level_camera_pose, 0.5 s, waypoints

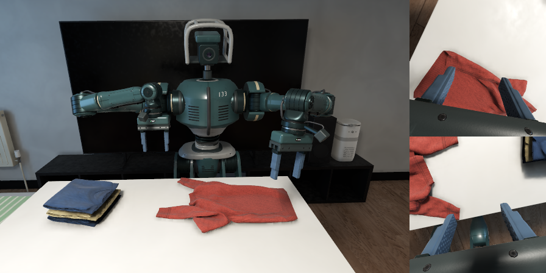R -187 351 873, 1 100 -9, -100 1 -2, 70. L 227 341 640, -11 99 -13, -92 -15 -36, 69. Base. Camera 1373, 0 33 94, 100 1 0
R453588468501600491400501498070 L557585410489599487408485464069 B500500500

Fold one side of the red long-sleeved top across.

R457591471500600493400501505067 L542586412491598484406486470066
